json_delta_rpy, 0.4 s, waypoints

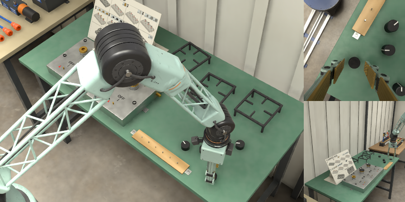R 684 -411 50, 0 0 -100, 92 39 0, 66. Camera 22 -810 1435, 43 46 -78, 67 -74 -6

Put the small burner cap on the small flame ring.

{"arm": {"position": {"x": 0.0, "y": 1.2, "z": -17.1}, "rotation": {"roll": 0.1, "pitch": 0.0, "yaw": 0.0}, "grip": 0.32}}
